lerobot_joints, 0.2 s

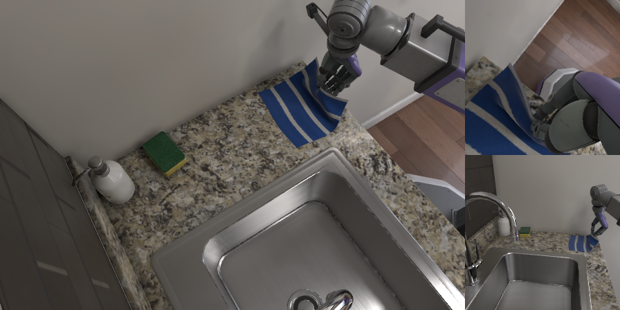R joints 8 107 65 -7 -112 127, 576 -84 984, 36 32 -88, -65 -59 -48, 0, tips 17 48 121, 21 61 122, 3 51 124, -13 51 120, -28 53 107. Torso joints 552. Camera 634 484 1709, 13 -42 -90, -97 -23 -4
{"j1.pos": 7.9, "j2.pos": 107.2, "j3.pos": 64.8, "j4.pos": -7.0, "j5.pos": -112.2, "j6.pos": 127.3, "grip.pos": 0, "thumb_x.pos": 16.9, "thumb_y.pos": 48.1, "thumb_z.pos": 120.9, "index_x.pos": 20.8, "index_y.pos": 60.9, "index_z.pos": 122.4, "middle_x.pos": 3.3, "middle_y.pos": 50.6, "middle_z.pos": 123.7, "ring_x.pos": -12.8, "ring_y.pos": 50.8, "ring_z.pos": 119.7, "little_x.pos": -27.8, "little_y.pos": 52.6, "little_z.pos": 106.8, "t1.pos": 551.6}

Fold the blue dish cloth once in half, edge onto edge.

{"j1.pos": 5.2, "j2.pos": 105.7, "j3.pos": 84.3, "j4.pos": -7.9, "j5.pos": -111.9, "j6.pos": 129.9, "grip.pos": 0, "thumb_x.pos": 17.9, "thumb_y.pos": 62.9, "thumb_z.pos": 112.9, "index_x.pos": 20.9, "index_y.pos": 53.9, "index_z.pos": 120.8, "middle_x.pos": 4.8, "middle_y.pos": 43.4, "middle_z.pos": 120.4, "ring_x.pos": -12.7, "ring_y.pos": 50.9, "ring_z.pos": 119.7, "little_x.pos": -27.8, "little_y.pos": 52.5, "little_z.pos": 106.7, "t1.pos": 551.6}
